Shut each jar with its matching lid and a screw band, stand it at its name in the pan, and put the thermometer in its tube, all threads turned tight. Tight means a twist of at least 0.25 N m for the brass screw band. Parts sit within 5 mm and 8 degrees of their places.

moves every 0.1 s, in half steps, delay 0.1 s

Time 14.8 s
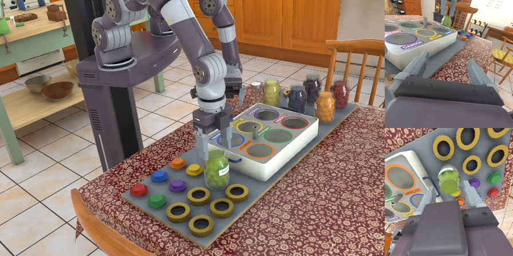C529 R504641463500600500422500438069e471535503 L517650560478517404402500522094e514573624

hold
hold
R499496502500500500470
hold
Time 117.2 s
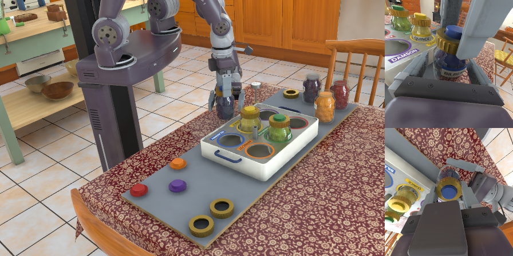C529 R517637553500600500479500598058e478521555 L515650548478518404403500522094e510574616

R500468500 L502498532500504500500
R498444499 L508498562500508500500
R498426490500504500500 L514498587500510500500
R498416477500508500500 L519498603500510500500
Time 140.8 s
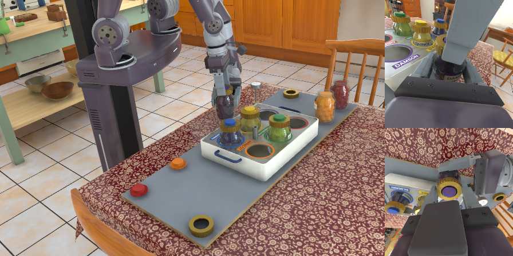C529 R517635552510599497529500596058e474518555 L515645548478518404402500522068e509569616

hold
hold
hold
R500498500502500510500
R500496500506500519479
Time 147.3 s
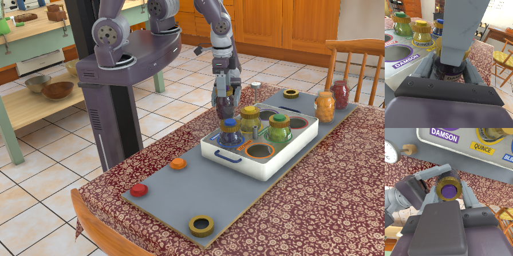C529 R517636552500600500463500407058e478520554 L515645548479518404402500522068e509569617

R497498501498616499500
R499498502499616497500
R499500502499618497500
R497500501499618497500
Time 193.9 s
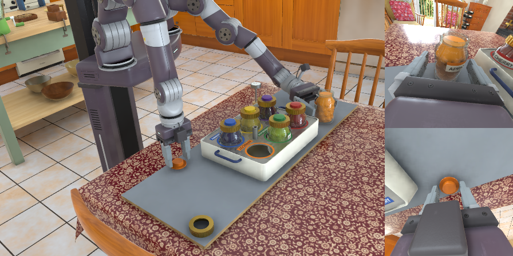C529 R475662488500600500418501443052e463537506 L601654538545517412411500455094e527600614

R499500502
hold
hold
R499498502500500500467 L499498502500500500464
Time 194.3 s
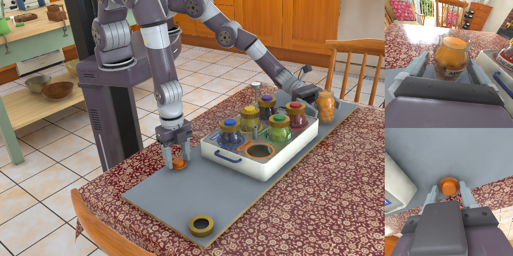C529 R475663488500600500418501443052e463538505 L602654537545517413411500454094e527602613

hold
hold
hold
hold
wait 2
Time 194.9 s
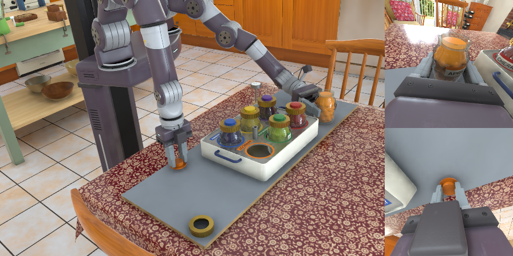C529 R475663488500600500418501443031e463538505 L602654537545517412411500454069e527602613

hold
hold
hold
R501498503
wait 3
R502480505500498500500 L490480522
R504460511500494500500 L476466544
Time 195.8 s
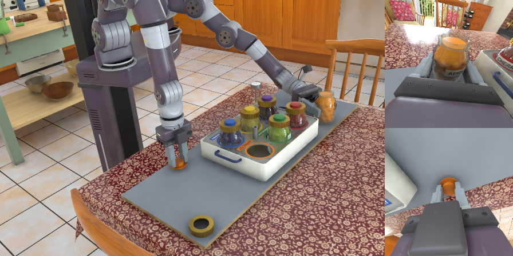C529 R475663488500600500418501443031e463538505 L602654537545517412411500454069e527602613

R513450528498484499500 L462464568
R524452547498474499500 L449478587498502499500
R532454558500466500500 L438486592498504499500
R535456561502462501500 L431490587498508499500
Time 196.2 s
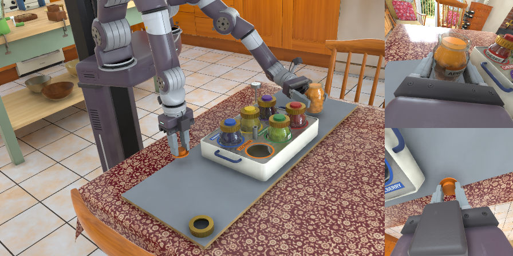C529 R479654493500600499424500434031e464530512 L594650550546518413411500454069e525589620

R537458562502458501500 L420492577498510499500
R537458562501456498500 L410492566498514499500
R536458564501456498500 L401492557498516499500
R537458565503456499500 L396494550496520498500
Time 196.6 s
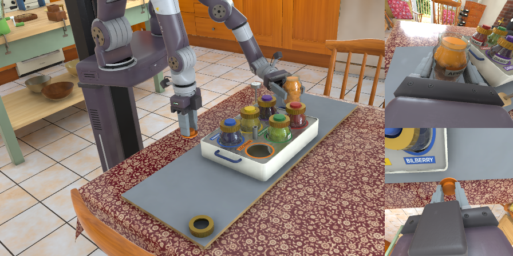C529 R487645506500600499447499415031e466522524 L578650567540518410409500459069e521580630

R539458566502456501500 L393494546496522500500
R540458564500456500500 L393494542497526501500
R540460564501456498500 L386494529498538499500
R537460565503456499500 L379494512498552499500
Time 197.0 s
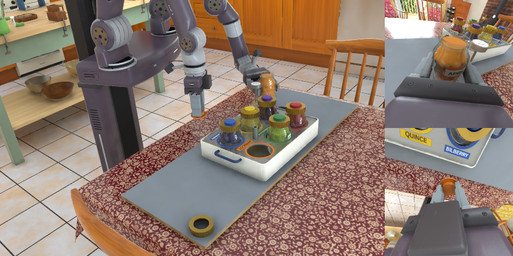C529 R495636520500600499477499403031e467516536 L556649578526518405404500473069e516575637

R539462566502456501500 L381496485498556499500
R541466567502458501500 L389494458498552499500
R544472566503462499500 L409496431500538500500
R543476567503464499500 L426494413500526500500
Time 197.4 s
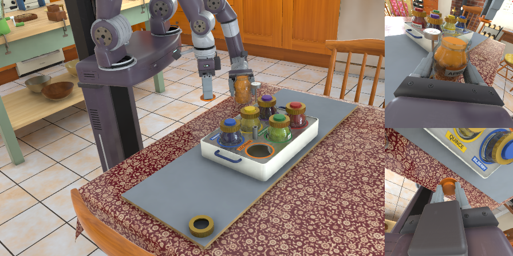C529 R504628534500600499508499400031e467513546 L532649575490518402400500510069e515574637

R542482569503466499500 L440494404e486500429
R541488567503470499500e514502518 L450494407498502499500e485496426
R534492554501478498500e515508523 L461496424
R522496537501486498500e512508517 L471496446498502499500
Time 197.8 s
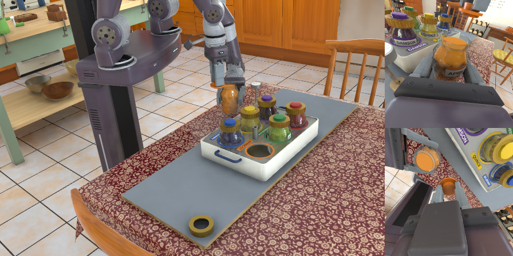C529 R513625548500600500533500405031e469512553 L519649556480518404402500521069e512573622

R512498521e510504507 L484494470
R505498509500498500500e506504501 L493496488
Re503502499 L498494495
hold
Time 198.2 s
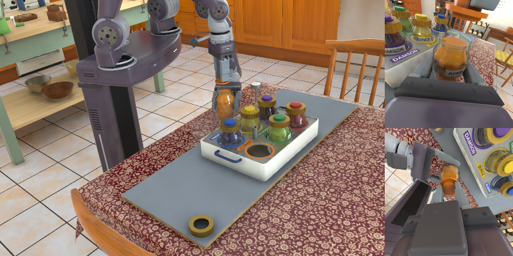C529 R516624553500600500539500408031e471513555 L515649548479517404402500521069e510574616

hold
L497498501
hold
hold
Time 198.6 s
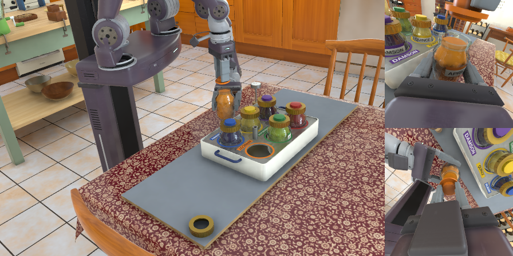C529 R516624553500600500539500408031e471513555 L515649548479517404402500521069e510574616

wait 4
R498500499
hold
R497498501
hold
R497500501
R501518498
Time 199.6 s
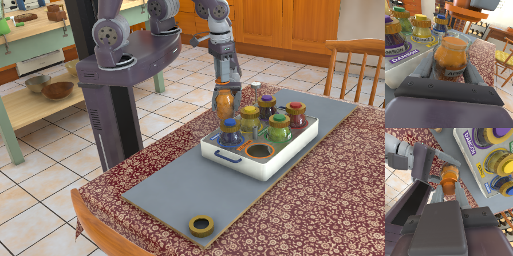C529 R516624553500600500539500408031e471513555 L515649548479517404402500521069e510574616

R504534495
R504536497
R500524500
R497512501
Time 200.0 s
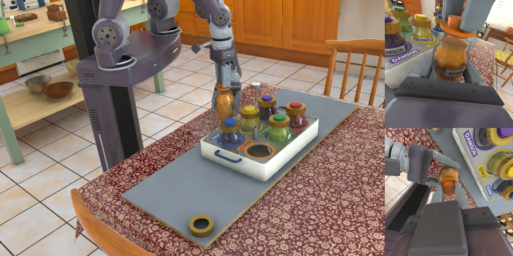C529 R517630553500600500539500408031e475517555 L515649548479517404402500521069e510574616

R497504501501500498517
hold
R497500501
hold
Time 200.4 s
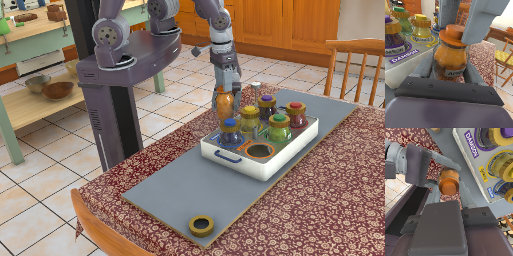C529 R517632553501600500539500408048e476518555 L515649548479517404402500521069e510574616

hold
hold
R497470496499500502500
R494446484499498502503
R488456452499490497500
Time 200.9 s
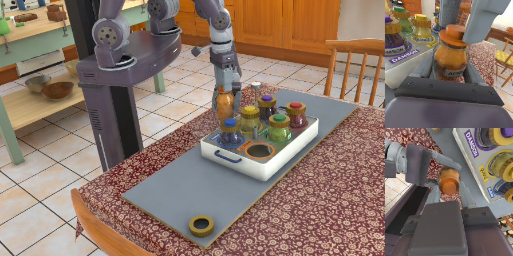C529 R517631552500600500539500408048e475517555 L515649548479517404402500521069e510574616

R482482418499484497500
R480502399499480497500 L498496499
R481510393497478496504
R477516391495478496500
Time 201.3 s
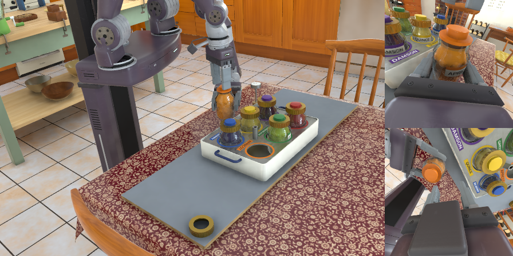C529 R514625537502600500548499412051e470513547 L515649548479517404402500521069e510574616

R477516391495476497500
R477516391495474497500
R478518389494474499504
R477518387492474498500
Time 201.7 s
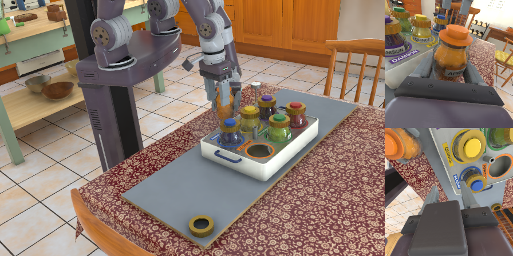C529 R510629514504600499562496422055e469516535 L515649548479517404402500521069e510574616

R477516387492472498500
R478516389492470498500
R478518389491468500504
R478518389490466502500
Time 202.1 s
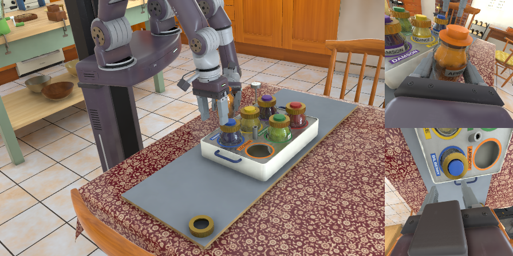C529 R505633490506600496577493436059e468521522 L515649548479517404402500521069e510574616

R478516389490466502500
R477516387490464502500
R476516388489462504504
R477516387488462506500
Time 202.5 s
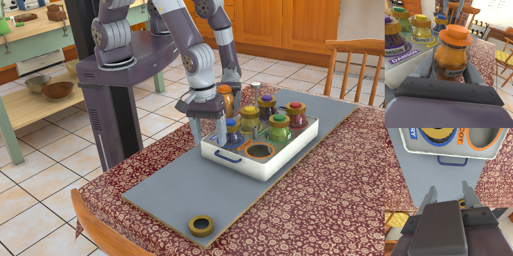C529 R501637466506599492590491458063e466529509 L515649548479517404402500521069e510574616

R479516388488460506500
R478518389490458506500
R476520388490458506505
R475524390489458508500
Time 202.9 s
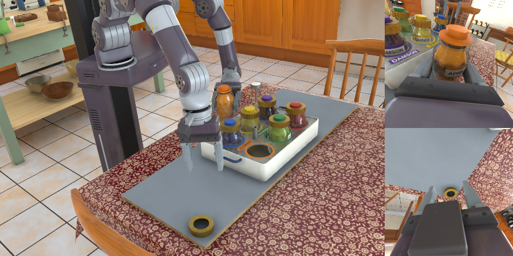C529 R495642440505599487599494491072e464545494 L515649547479517404402500521069e510574616

R479528397491460509500
R486534424493470505500
R490536455494482504500
R494524479495492502500
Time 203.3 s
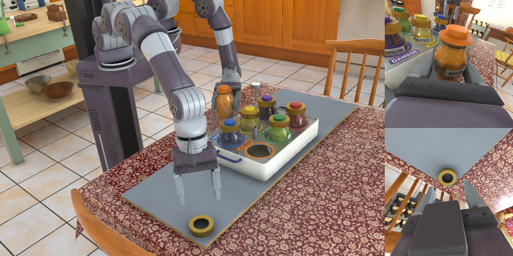C529 R492647422503599485599499514072e462559487 L515649547479517404402500521069e510574616

R498510495497496501500
hold
hold
R499500502
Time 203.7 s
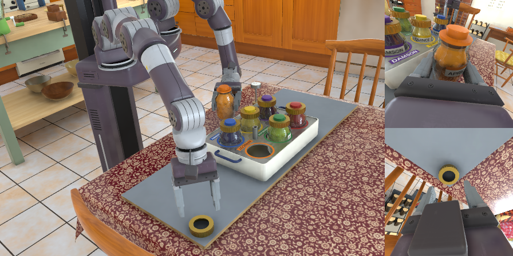C529 R491651419503599483598500519072e462564486 L515649548479517404402500521069e510574616

hold
R500508504
R501528507498500499500
R501544507
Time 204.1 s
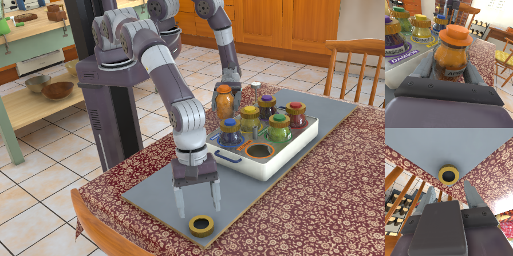C529 R491652419503599483598500518072e462565486 L515649547479517404402500521069e510574616

R499548506
R498542504
R498532504
R499518502
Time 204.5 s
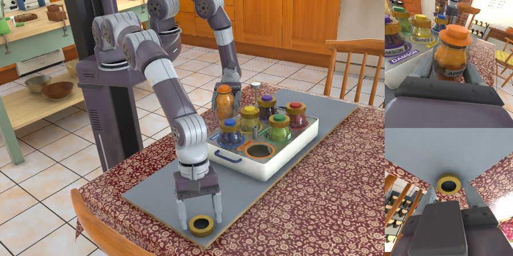C529 R491662420503598483598500518072e463572486 L515649547479517404402500521069e510574616

R499506502
R498500504
hold
hold
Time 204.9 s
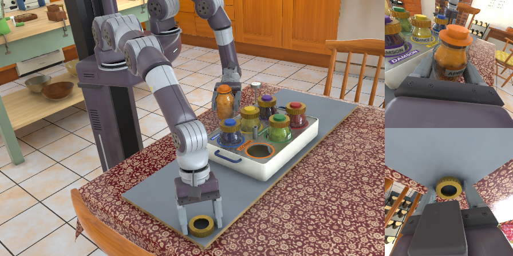C529 R491665420503598482598500519072e463575485 L515649547479517404402500521069e510574616

hold
R499498502501500498476
hold
hold
hold
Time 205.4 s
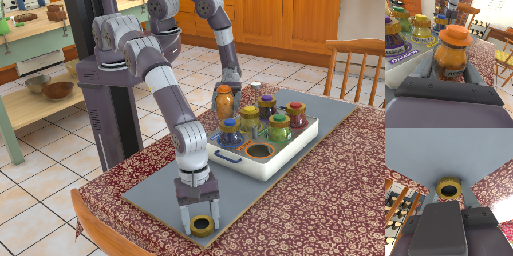C529 R491665420504598483598500519058e463575485 L515649547479517404402500521069e510574616

hold
hold
hold
R498496504
R499494506
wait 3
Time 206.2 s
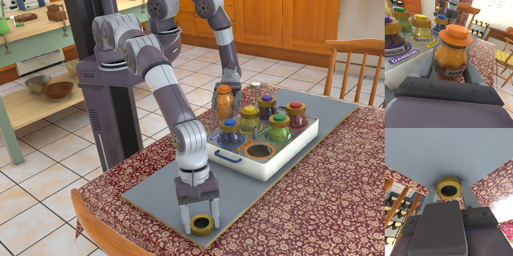C529 R491665420504598483598499519058e463574485 L515649547479517404402500521069e510574616

hold
R498466504
R499434506
R500410513500498500500
R503406526500496500500
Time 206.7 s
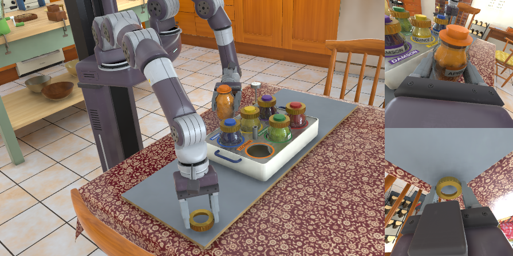C529 R492659420504598483598499519058e463568486 L515649547479517404402500522069e510574616

R507406546500494500500
R508418566502492501500
R511436588502490501500
R517454604502488501500
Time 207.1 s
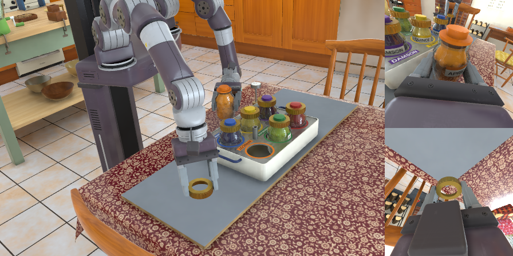C529 R493641428505598482597499523058e462547492 L515649547479517404402500522069e510574616

R518468613502484501500
R519478616502482501500
R518482618502480501500
R518484618502480501500
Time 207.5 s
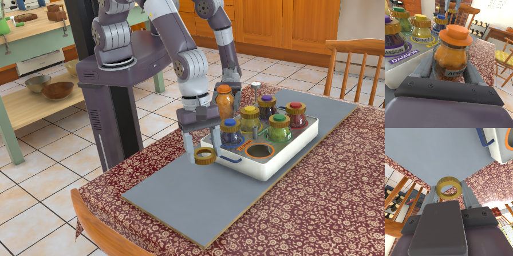C529 R497633451506598482594500533058e463531505 L515649547479517404402500522069e510574616

R518484618502478501500
R518484618502476501500
R520484619502474501500
R520484619503474499500
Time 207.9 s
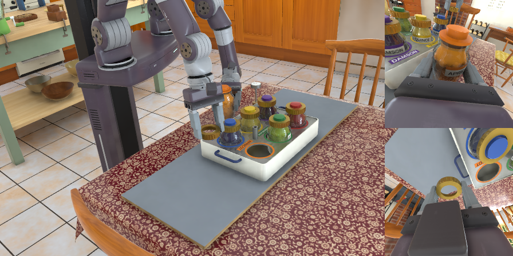C529 R502630475508598483588501547058e464521519 L515649547479517404402500522069e510574616

R518484618503472499500
R518484618502470501500
R520484619502466501500
R521484617502466501500
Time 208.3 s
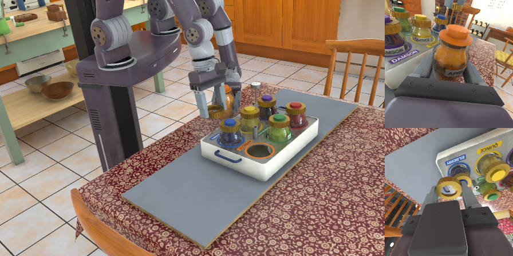C529 R506627499511598485577501564058e464515532 L515649547479517404402500522069e510574616

R521484617503464499500
R520486619503462499500
R518486618503462499500
R518488618502462501500
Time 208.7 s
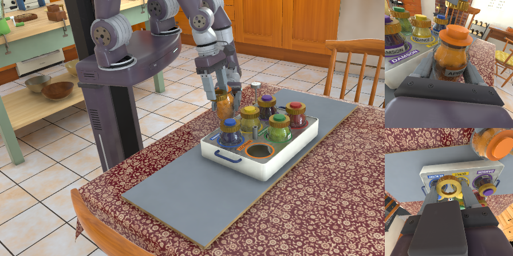C529 R511624524515598489558501582058e463511545 L515649548479517404402500521069e510574616

R521498617502462501500
R520512610502464501500
R512530577503474499500
R506540543503486499500
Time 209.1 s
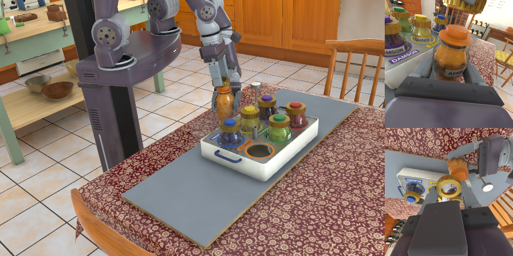C529 R516624548516598492534502594058e465511555 L515649548479517404402500521069e510574616

R500530518503494499500
R499514506
hold
hold
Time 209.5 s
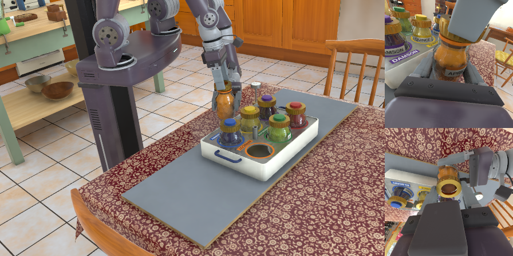C529 R517630553517598495528500596058e469514557 L515649548479517404402500521069e510574616

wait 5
R496500498
hold
hold
hold
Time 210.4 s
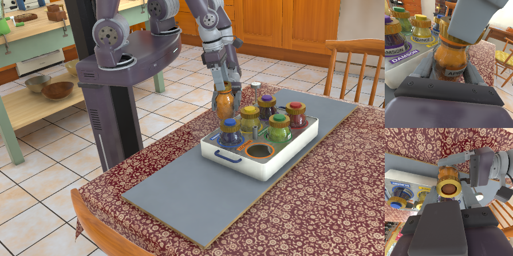C529 R517630553517598495528500596058e469514557 L515649548479517404402500521069e510574616

R501502498
R504504497500498500500
R504508497
R500510500
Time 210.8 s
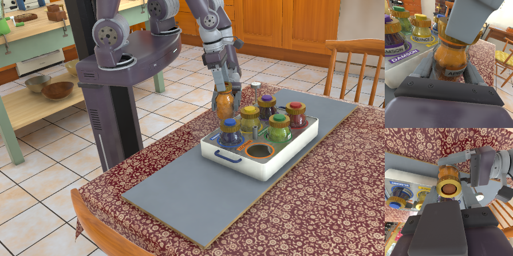C529 R517631552517598495527500596058e470515556 L515649548479517404402500521069e510574616

R497510501
hold
hold
hold
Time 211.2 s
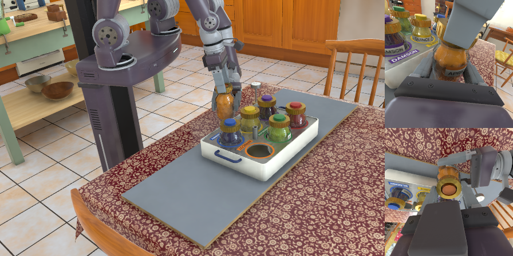C529 R517632552517598495527500596058e471516556 L515649548479517404402500522069e510574616

L499496502499500502500
hold
hold
R498502499
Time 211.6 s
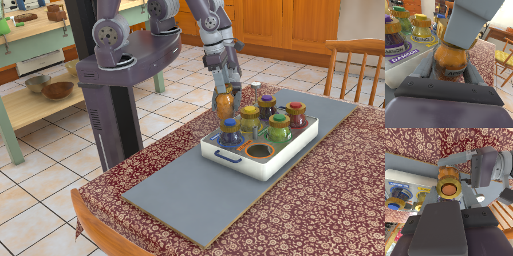C529 R517633552517598495527500596058e471516556 L515649548479517404402500522069e510574616

R496504498
hold
R497504501500500500511
hold
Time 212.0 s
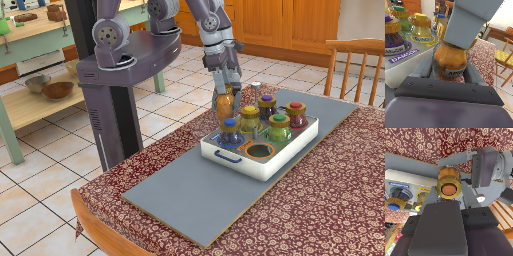C529 R517633552517598495527500596058e471516556 L515650548479517404402500522069e510574616

hold
hold
R497498501499500502500
R496502500505502518500
